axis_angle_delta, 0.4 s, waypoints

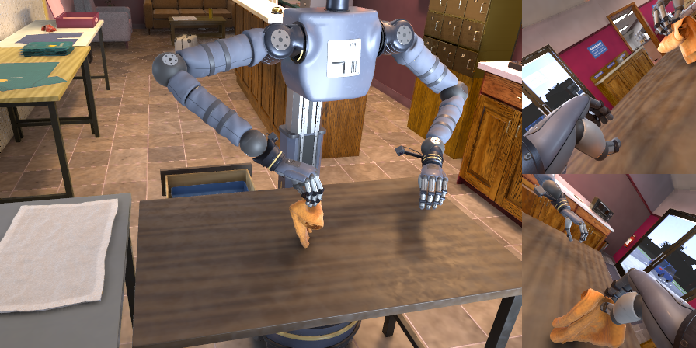R 407 -250 285, 23 26 -94, 60 72 34, 3, tips 16 40 124, 21 58 127, 2 56 127, -13 48 122, -27 49 109. L 457 112 218, 41 -35 -84, -65 54 -54, 36, tips 15 -21 124, 21 -72 125, 4 -72 125, -13 -73 122, -27 -75 109. Base. Camera 1295 -795 885, -81 36 -46, 39 92 2

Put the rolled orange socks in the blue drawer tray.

right position: -0.1 -0.2 0.0; rotation: 0.79 -0.13 -0.59 0.1; gripper: 0.0; thumb: 0.5 3.9 -2.3; index: -0.2 -3.0 -1.4; middle: 0.3 -1.6 -0.8; ring: 0.0 -0.1 -0.1; little: 0.0 0.1 0.0
left rotation: 0.11 0.00 0.99 0.5; gripper: 3.5; thumb: 0.0 0.0 0.0; index: 0.0 0.0 0.0; middle: 0.0 -0.1 0.0; little: 0.0 0.0 0.0
base: 0.0 0.0 -10.6
